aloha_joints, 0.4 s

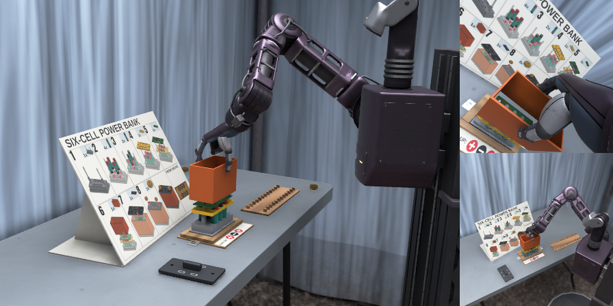R joints 130 10 -126 114 83 -69 124, 471 -7 170, 0 1 -100, 91 -41 0, 60, tips 13 4 104, 19 77 105, 6 77 105, -8 36 47, -18 35 43. Torso joints 575. Base. Camera 386 1247 505, 4 -97 -23, -100 -5 3
[2.268, 0.170, -2.202, 1.997, 1.454, -1.209, 2.166, 0.75, 0.013, 0.004, 0.104, 0.019, 0.077, 0.105, 0.006, 0.077, 0.105, -0.008, 0.036, 0.047, -0.018, 0.035, 0.043, 0.575, 0.000, 0.000, 0.000]

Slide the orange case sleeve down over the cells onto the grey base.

[2.243, 0.159, -2.215, 1.999, 1.424, -1.203, 2.189, 0.56, 0.014, 0.024, 0.102, 0.019, 0.066, 0.105, 0.005, 0.067, 0.104, -0.008, 0.035, 0.048, -0.018, 0.035, 0.043, 0.575, 0.000, 0.000, 0.000]
